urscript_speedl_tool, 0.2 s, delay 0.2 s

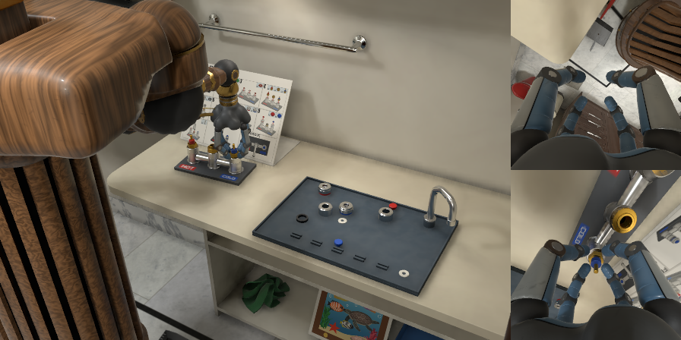R -135 974 1636, 0 100 0, 68 0 73, 39, tips 0 -29 178, 29 0 178, 0 29 178, -29 0 179. L -534 791 1472, 0 100 0, 77 0 -63, 60, tips 0 40 179, 39 0 179, 0 -40 179, -40 0 179. Base. Camera 1067, -3 54 84, 100 6 0

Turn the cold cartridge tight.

speedl(in_tool([-0.002, 0.002, 0.000, -0.01, -0.01, -1.85]), a=5) # right
rq_move(205) # right
set_thumb([0.000, 0.000, 0.000]) # right
set_index([0.000, 0.000, 0.000]) # right
set_middle([0.000, 0.000, 0.000]) # right
set_ring([0.000, 0.000, 0.000]) # right
speedl(in_tool([0.000, 0.000, 0.000, 0.00, 0.00, 0.00]), a=5) # left
rq_move(177) # left
set_thumb([0.000, 0.000, 0.000]) # left
set_index([0.000, 0.000, 0.000]) # left
set_middle([0.000, 0.000, 0.000]) # left
set_ring([0.000, 0.000, 0.000]) # left
set_base([0.000, 0.000, 0.00])
